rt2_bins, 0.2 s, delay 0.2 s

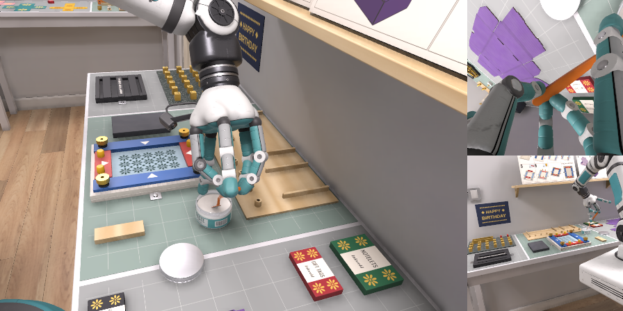R 536 -372 146, -18 -58 -80, 95 -31 1, 11, tips 0 -13 145, 94 -31 144, 7 12 145, -7 11 145, -99 -32 141. Base. Camera 288 -686 462, 51 66 -55, 81 -58 6

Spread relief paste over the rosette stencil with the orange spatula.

0 128 130 139 128 128 128 225 128 128 128 128 128 128 129 128 128 127 128 128 128 128 128 128 128 128
